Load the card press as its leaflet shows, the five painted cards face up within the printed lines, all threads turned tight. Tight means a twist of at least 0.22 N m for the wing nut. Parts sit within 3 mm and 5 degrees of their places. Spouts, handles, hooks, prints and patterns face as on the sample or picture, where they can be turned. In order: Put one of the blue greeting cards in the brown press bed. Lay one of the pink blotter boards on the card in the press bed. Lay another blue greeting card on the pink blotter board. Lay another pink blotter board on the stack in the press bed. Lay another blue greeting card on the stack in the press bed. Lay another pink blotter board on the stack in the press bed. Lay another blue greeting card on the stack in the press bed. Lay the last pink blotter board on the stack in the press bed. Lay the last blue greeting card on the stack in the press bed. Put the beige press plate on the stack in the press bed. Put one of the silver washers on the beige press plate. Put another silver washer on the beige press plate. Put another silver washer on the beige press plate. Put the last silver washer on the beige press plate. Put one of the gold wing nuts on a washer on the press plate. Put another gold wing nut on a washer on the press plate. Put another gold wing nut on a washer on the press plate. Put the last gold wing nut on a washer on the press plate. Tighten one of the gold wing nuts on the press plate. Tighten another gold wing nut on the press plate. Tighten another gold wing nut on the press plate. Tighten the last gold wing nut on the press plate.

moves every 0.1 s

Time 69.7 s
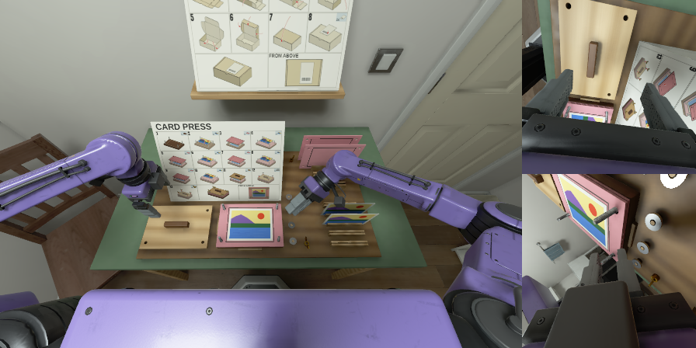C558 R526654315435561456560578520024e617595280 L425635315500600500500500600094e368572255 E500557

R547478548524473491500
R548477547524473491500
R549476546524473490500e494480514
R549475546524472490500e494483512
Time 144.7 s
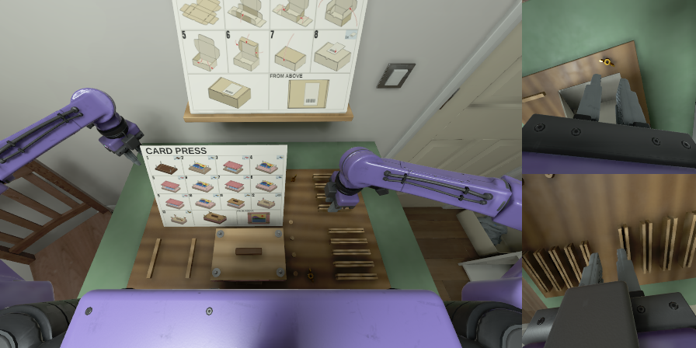C558 R556649316498600500499500600024e626575272 L399635351501600500546499589024e374571271 E500557

R472509524498499511500 L502519496502471492500
R465511531498500515500 L503528494502463491500
R460512534499500517500 L504533492502459491500
R458513535501501518500e482515523 L505533493502457491500
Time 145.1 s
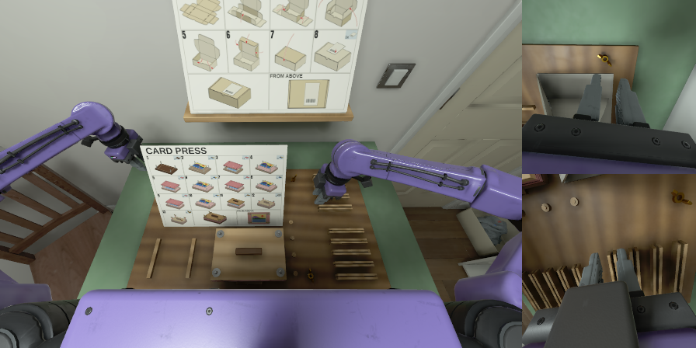C558 R546652325484599497499503600024e622577280 L400643349509599505509494599024e372573267 E500557

R456513535502501518500e482519521 L506531494502457490500
R456514534503502518500 L506529497502457490500
R456513533504502517500 L506529499502458489500
R457513532504501516500 L506529502502459489500
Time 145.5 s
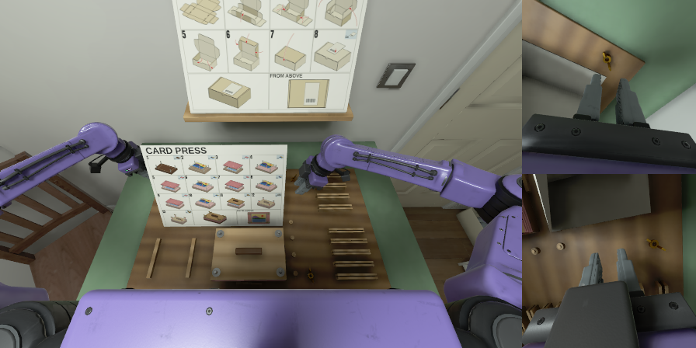C558 R531656336465594499500501600024e615583287 L402653348516598514460494591024e370575264 E500557

R457512532504501515500 L505530502501461489500
R457510532504500515500e475522517 L504529502501467490500
R457508533503500514500e472523517 L503528501501475493500
R457507533502499514500e468524517 L502522501501485496500
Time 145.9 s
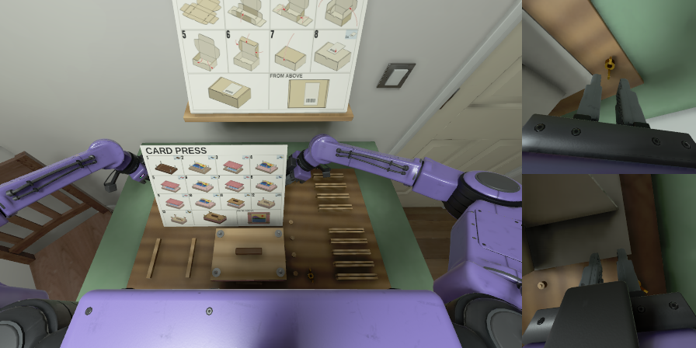C558 R517660347450586502500497600024e607589293 L404662349520596522427499568024e370576263 E500557

R456505534500499513500e463523518 L501517500e501507501
R456504534499499513500
R456504534498499513500
R458505530498499513500
